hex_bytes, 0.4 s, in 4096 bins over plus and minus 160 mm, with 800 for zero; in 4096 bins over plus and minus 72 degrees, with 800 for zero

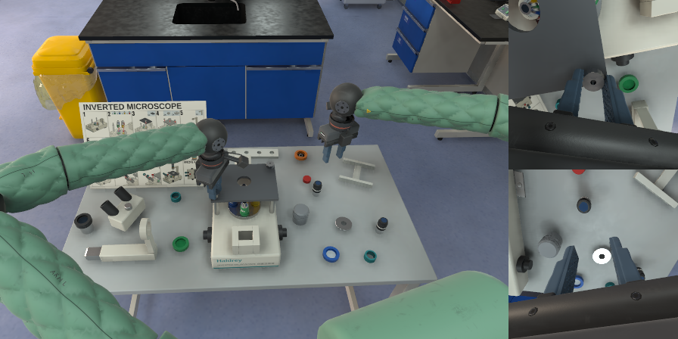R 257 747 811, 0 100 0, 91 0 42, 40. L -101 777 685, 0 100 0, -37 0 -93, 25. Camera 950, 1 71 71, 100 -2 0

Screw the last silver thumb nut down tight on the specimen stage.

801803801800800800A3180180A8027FF801CD6E13
